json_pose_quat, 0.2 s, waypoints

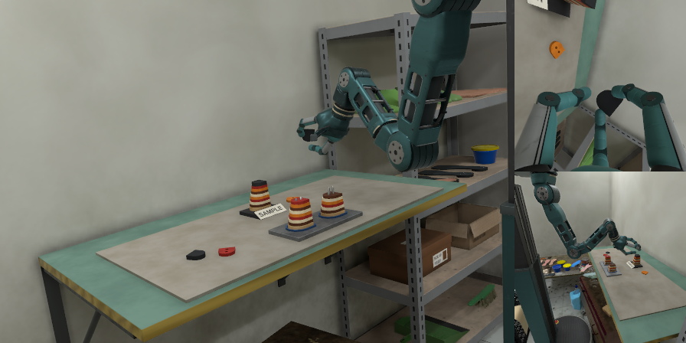R 580 -112 206, 91 -12 -41, 37 -24 90, 38, tips 0 -25 152, 25 14 152, -25 14 152. Base. Camera -428 905 409, 77 -61 -20, -64 -76 -11
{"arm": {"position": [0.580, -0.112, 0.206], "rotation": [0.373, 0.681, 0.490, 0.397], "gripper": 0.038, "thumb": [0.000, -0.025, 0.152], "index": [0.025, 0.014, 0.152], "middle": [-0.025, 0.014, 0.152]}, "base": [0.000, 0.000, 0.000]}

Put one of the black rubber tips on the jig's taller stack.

{"arm": {"position": [0.558, -0.070, 0.204], "rotation": [0.242, 0.695, 0.446, 0.509], "gripper": 0.023, "index": [0.021, 0.012, 0.151], "middle": [-0.021, 0.012, 0.151]}, "base": [0.000, 0.000, -0.001]}
